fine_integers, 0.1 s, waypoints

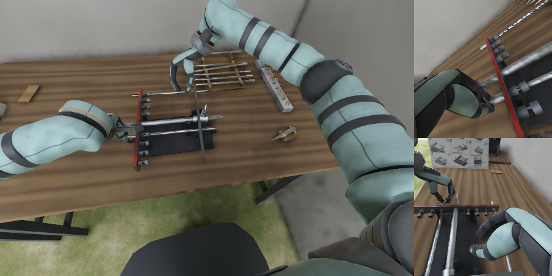R 560 -63 154, -54 16 -82, 56 80 -22, 17, tips 12 25 105, 18 54 105, 3 54 105. L 478 126 79, 0 -8 -100, -98 -22 2, 3, tips 12 -31 105, 18 -47 106, 3 -47 105. Base. Camera 168 -20 496, 51 -17 -84, -25 -97 5
55982,-6279,15384,-8393,-23979,423,1668,1235,2464,10488,1767,5380,10489,315,5405,10493,47788,12636,7893,23978,-19246,749,326,1242,-3136,10470,1777,-4698,10564,341,-4746,10509,0,0,0

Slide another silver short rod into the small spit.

55973,-6203,15391,-8397,-23980,426,1699,1237,2369,10439,1765,5385,10487,317,5410,10490,47879,12184,7869,23970,-19234,769,351,1362,-3171,10465,1779,-4736,10466,328,-4679,10548,-11,2,5
